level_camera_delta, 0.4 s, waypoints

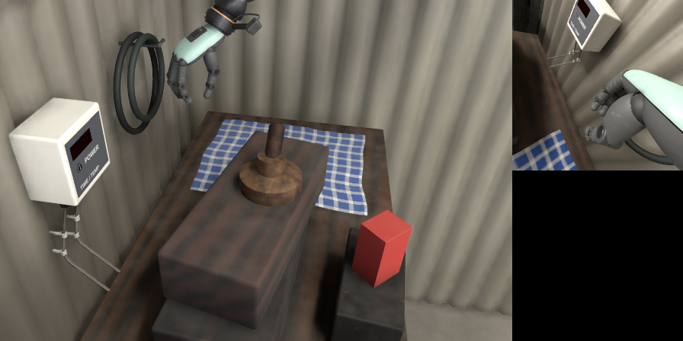R -110 409 837, 0 100 0, -90 0 -45, 27, tips 15 26 124, 22 68 126, 5 68 125, -13 69 122, -33 69 109. Camera 643, 1 58 81, 100 -3 0

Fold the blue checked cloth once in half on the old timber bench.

R500600500500500500499t500500500i500500500m500499501r500500500l500500500
